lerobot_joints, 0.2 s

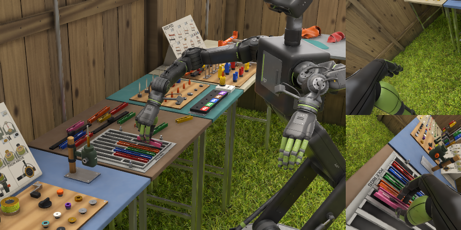R joints 71 39 -85 88 69 -47 2, 565 -124 851, 7 -7 -99, 67 74 -1, 14, tips 15 32 124, 24 61 125, 6 61 126, -10 43 56, -22 42 51. L joints 48 129 -51 127 81 -55 58, 290 529 1058, 0 0 -100, -76 -65 0, 96, tips 15 12 123, 21 -106 124, 4 -106 125, -13 -107 122, -28 -104 102. Torso joints 411. Base. Camera 1011 1728 1753, -26 -88 -39, -96 28 1
{"right_j1.pos": 71.4, "right_j2.pos": 39.1, "right_j3.pos": -84.5, "right_j4.pos": 87.6, "right_j5.pos": 68.9, "right_j6.pos": -46.6, "right_j7.pos": 1.7, "right_grip.pos": 14, "right_thumb_x.pos": 14.6, "right_thumb_y.pos": 32.3, "right_thumb_z.pos": 124.2, "right_index_x.pos": 23.9, "right_index_y.pos": 61.2, "right_index_z.pos": 125.4, "right_middle_x.pos": 5.8, "right_middle_y.pos": 60.6, "right_middle_z.pos": 125.5, "right_ring_x.pos": -10.0, "right_ring_y.pos": 42.8, "right_ring_z.pos": 55.7, "right_little_x.pos": -22.0, "right_little_y.pos": 42.1, "right_little_z.pos": 50.8, "left_j1.pos": 48.1, "left_j2.pos": 128.6, "left_j3.pos": -50.6, "left_j4.pos": 126.7, "left_j5.pos": 81.0, "left_j6.pos": -55.0, "left_j7.pos": 58.3, "left_grip.pos": 100, "left_thumb_x.pos": 15.1, "left_thumb_y.pos": 12.0, "left_thumb_z.pos": 123.1, "left_index_x.pos": 21.1, "left_index_y.pos": -105.6, "left_index_z.pos": 124.2, "left_middle_x.pos": 4.0, "left_middle_y.pos": -106.2, "left_middle_z.pos": 125.3, "left_ring_x.pos": -12.5, "left_ring_y.pos": -106.9, "left_ring_z.pos": 121.5, "left_little_x.pos": -28.1, "left_little_y.pos": -104.4, "left_little_z.pos": 102.2, "t1.pos": 410.7, "forward.pos": 0.0, "left.pos": 0.0, "turn_left.pos": 0.0}

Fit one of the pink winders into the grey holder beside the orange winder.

{"right_j1.pos": 70.4, "right_j2.pos": 38.7, "right_j3.pos": -84.5, "right_j4.pos": 86.1, "right_j5.pos": 70.2, "right_j6.pos": -45.0, "right_j7.pos": -1.5, "right_grip.pos": 1, "right_thumb_x.pos": 16.1, "right_thumb_y.pos": 42.9, "right_thumb_z.pos": 121.2, "right_index_x.pos": 22.5, "right_index_y.pos": 55.9, "right_index_z.pos": 123.3, "right_middle_x.pos": 5.5, "right_middle_y.pos": 54.9, "right_middle_z.pos": 123.3, "right_ring_x.pos": -10.1, "right_ring_y.pos": 43.1, "right_ring_z.pos": 55.5, "right_little_x.pos": -21.6, "right_little_y.pos": 42.2, "right_little_z.pos": 50.9, "left_j1.pos": 48.1, "left_j2.pos": 128.6, "left_j3.pos": -50.6, "left_j4.pos": 126.7, "left_j5.pos": 81.0, "left_j6.pos": -55.0, "left_j7.pos": 58.3, "left_grip.pos": 100, "left_thumb_x.pos": 15.0, "left_thumb_y.pos": 12.0, "left_thumb_z.pos": 123.1, "left_index_x.pos": 21.1, "left_index_y.pos": -105.6, "left_index_z.pos": 124.2, "left_middle_x.pos": 3.9, "left_middle_y.pos": -106.2, "left_middle_z.pos": 125.3, "left_ring_x.pos": -12.6, "left_ring_y.pos": -106.9, "left_ring_z.pos": 121.5, "left_little_x.pos": -28.2, "left_little_y.pos": -104.4, "left_little_z.pos": 102.2, "t1.pos": 410.7, "forward.pos": -0.1, "left.pos": 0.0, "turn_left.pos": 0.0}
